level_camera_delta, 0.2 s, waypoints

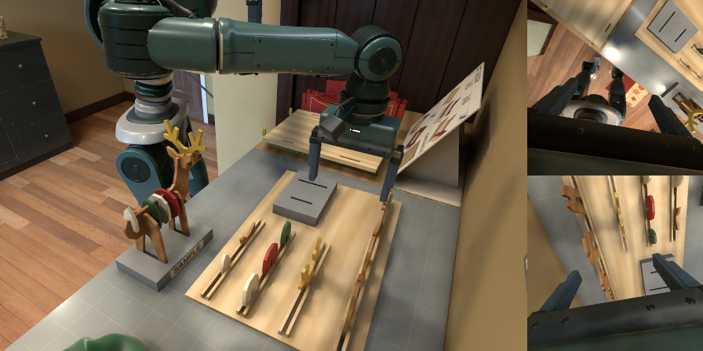R 147 323 465, 0 100 1, -89 0 46, 110. L -17 169 898, 0 100 0, -8 0 -100, 110. Base. Camera 543, 1 56 83, 100 -2 0

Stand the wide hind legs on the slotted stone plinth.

R500500500500500500500 L500500500 B500500500
